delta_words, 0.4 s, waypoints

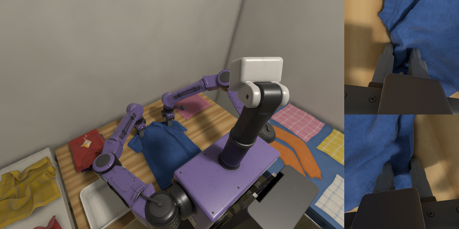R -12 850 717, 0 100 0, -27 0 96, 28. L -194 850 625, 0 100 0, 63 0 -78, 26. Base. Camera 865, 1 73 68, 100 -1 0

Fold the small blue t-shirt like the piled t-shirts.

R right 1 down 1 near 4 tipaway 0 close 9 L right 3 down 2 near 3 tipaway 0 close 7
